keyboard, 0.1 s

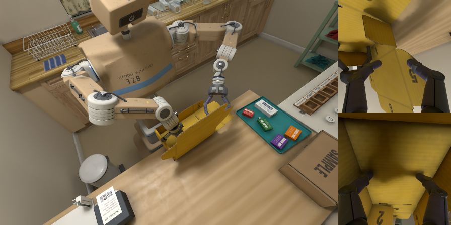R -18 740 380, 19 97 13, -56 0 83, 92, tips 0 -54 147, 0 54 147. L 160 628 440, -16 59 -79, 95 -14 -29, 54, tips 0 34 146, 0 -36 147. Base. Camera 1609, -9 80 60, 99 12 0

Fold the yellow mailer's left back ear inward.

R> thumb 0 0 -1 L> z2 thumb 0 1 0
